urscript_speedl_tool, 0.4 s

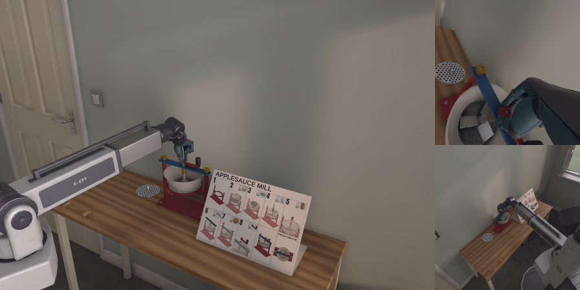R -151 746 1475, 11 99 -3, 12 2 99, 16, tips 15 32 122, 23 63 123, 5 63 123, -8 29 64, -17 31 56. Base. Camera 995, 0 41 91, 100 -1 0

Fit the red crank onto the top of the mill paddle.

speedl(in_tool([-0.001, 0.001, -0.003, 0.00, 0.00, 0.00]), a=5)
rq_move(215)
set_thumb([-0.003, -0.039, 0.013])
set_index([0.003, 0.022, 0.005])
set_middle([0.000, 0.024, 0.009])
set_ring([0.003, 0.001, 0.001])
set_little([0.000, 0.000, 0.000])
set_base([0.000, 0.000, 0.000])
